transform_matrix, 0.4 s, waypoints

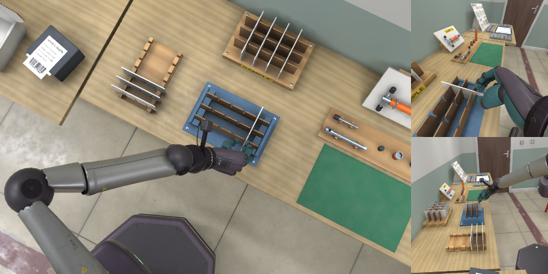R 556 153 102, 54 18 -82, 38 -92 5, 14, tips 15 32 125, 24 61 125, 6 61 125, -10 40 65, -22 39 59. Camera 383 78 1389, 8 12 -99, 77 -64 -1
matrix: 0.751 0.384 0.537 0.556 0.342 -0.922 0.180 0.153 0.564 0.048 -0.824 0.102; gripper: 0.014; thumb: 0.015 0.032 0.125; index: 0.024 0.061 0.125; middle: 0.006 0.061 0.125; ring: -0.010 0.040 0.065; little: -0.022 0.039 0.059

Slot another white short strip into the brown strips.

matrix: 0.546 0.743 0.388 0.537 0.635 -0.669 0.387 0.232 0.547 0.035 -0.836 0.132; thumb: 0.016 0.032 0.125; index: 0.024 0.062 0.126; ring: -0.010 0.040 0.066
